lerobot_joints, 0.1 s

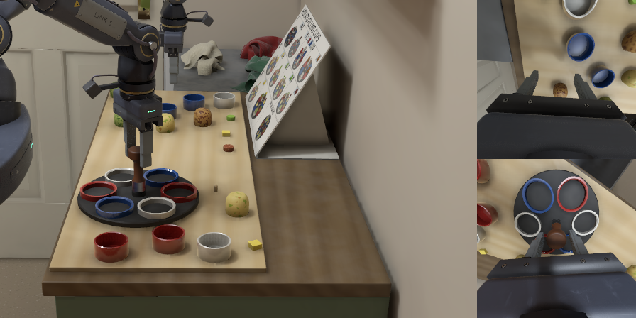R joints 15 32 34 109 -44 58 -168, 427 -157 105, 0 0 -100, -53 85 0, 50. L joints 21 33 -6 84 -18 56 -17, 480 436 86, 0 0 -100, -1 -100 0, 72. Torso joints 528. Base. Camera 532 -1518 682, 6 92 -39, 100 -5 3
{"right_j1.pos": 15.0, "right_j2.pos": 32.2, "right_j3.pos": 33.7, "right_j4.pos": 108.9, "right_j5.pos": -44.2, "right_j6.pos": 58.5, "right_j7.pos": -167.8, "right_grip.pos": 46, "left_j1.pos": 21.0, "left_j2.pos": 32.6, "left_j3.pos": -6.0, "left_j4.pos": 83.7, "left_j5.pos": -17.9, "left_j6.pos": 55.9, "left_j7.pos": -17.3, "left_grip.pos": 65, "t1.pos": 528.2, "forward.pos": 0.0, "left.pos": 0.0, "turn_left.pos": 0.0}

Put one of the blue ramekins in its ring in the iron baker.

{"right_j1.pos": 14.9, "right_j2.pos": 32.1, "right_j3.pos": 33.6, "right_j4.pos": 108.8, "right_j5.pos": -44.1, "right_j6.pos": 58.6, "right_j7.pos": -167.5, "right_grip.pos": 27, "left_j1.pos": 21.0, "left_j2.pos": 32.7, "left_j3.pos": -6.0, "left_j4.pos": 83.7, "left_j5.pos": -17.9, "left_j6.pos": 55.9, "left_j7.pos": -17.3, "left_grip.pos": 65, "t1.pos": 528.2, "forward.pos": 0.0, "left.pos": 0.1, "turn_left.pos": 0.0}
